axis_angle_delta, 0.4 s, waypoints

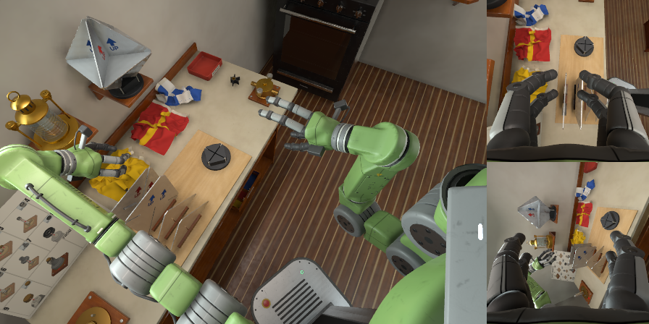R 457 -126 467, 86 27 -44, -35 -33 -88, 126, tips 18 -74 147, 18 74 147, -18 74 147, -18 -74 147. L 707 253 362, 21 -53 -82, -91 -41 3, 33, tips 18 25 147, 18 -24 147, -18 -24 147, -18 24 147. Base. Camera 193 162 1028, 38 -24 -89, -60 -80 -4

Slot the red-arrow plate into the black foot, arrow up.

right position: 0.1 -0.1 0.0; rotation: 0.94 0.35 0.04 0.1
left position: 0.1 -0.1 0.0; rotation: 0.94 0.35 0.01 0.1; gripper: 3.3; thumb: 0.0 -0.1 0.0; index: 0.0 -0.1 0.0; middle: 0.0 -0.1 0.0; ring: 0.0 0.1 0.0
base: -1.4 4.8 -1.6
